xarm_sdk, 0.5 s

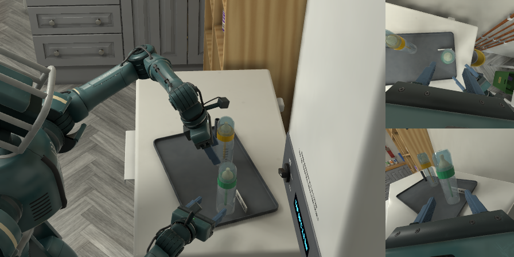R 514 176 102, 32 92 -23, 94 -33 0, 71. L 507 246 254, 40 12 -91, 28 -96 -1, 65. Base. Camera 731 -1029 1443, -17 74 -65, 97 23 1
right.set_servo_cartesian([514.3, 176.3, 102.3, -178.9, -76.9, 69.4])
right.set_gripper_position(546)
left.set_servo_cartesian([506.9, 246.2, 253.6, -179.6, -24.5, 15.8])
left.set_gripper_position(500)
base.move(0.0, 0.0, 0.0)

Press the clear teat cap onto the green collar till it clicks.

right.set_servo_cartesian([512.3, 171.2, 107.5, -178.8, -77.0, 69.5])
left.set_servo_cartesian([504.1, 251.0, 256.9, -179.6, -24.4, 15.8])
base.move(-0.1, -0.2, 0.0)
